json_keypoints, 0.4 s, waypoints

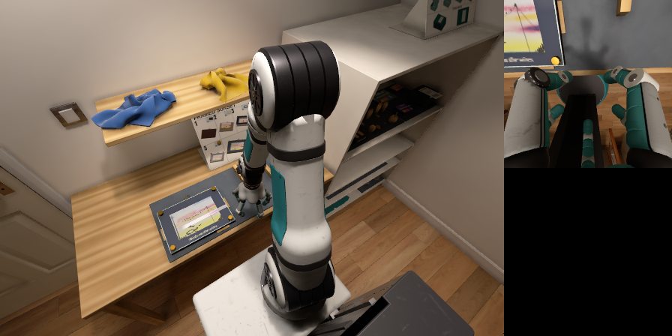R 385 -91 145, 1 1 -100, -84 -55 -1, 86, tips 0 -51 147, 48 -16 147, 30 41 147, -30 42 147, -49 -16 147. Base. Head -32 50. Camera 6 145 911, 54 -34 -77, -53 -85 0
{"arm": {"points": [384.4, -91.6, 265.3, 429.6, -61.9, 145.8, 340.9, -120.1, 144.9], "thumb": [0.0, -51.0, 146.7], "index": [48.3, -15.5, 146.6], "middle": [29.8, 41.3, 146.7], "ring": [-30.0, 41.6, 146.8], "little": [-48.9, -15.6, 146.9]}, "base": [0.0, 0.0, 0.000], "head": [-0.559, 0.874]}

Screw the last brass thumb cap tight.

{"arm": {"points": [384.4, -92.4, 266.0, 429.3, -63.0, 146.2, 340.1, -121.6, 145.9], "thumb": [0.0, -51.3, 146.8], "index": [48.6, -15.6, 146.6], "middle": [29.9, 41.5, 146.7], "ring": [-30.1, 41.9, 146.8], "little": [-49.9, -15.8, 147.0]}, "base": [0.0, -0.1, 0.000], "head": [-0.557, 0.875]}
